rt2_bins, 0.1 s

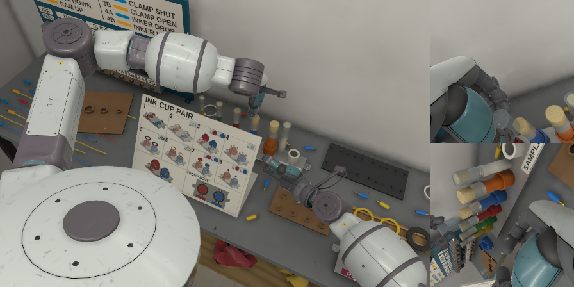R 630 4 190, -2 97 26, 45 24 -86, 11, tips 24 36 133, 26 80 136, 9 55 93. L 771 115 223, 0 0 -100, -94 -34 0, 24, tips 21 -35 153, 34 -79 154, 9 -80 154. Base. Camera 40 -209 1059, 51 33 -80, 55 -84 1

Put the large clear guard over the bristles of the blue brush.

0 128 128 128 128 128 128 231 128 128 128 128 128 128 128 128 128 131 126 126 126 127 128 234 128 128 128 128 128 128 128 128 128 128 128 128
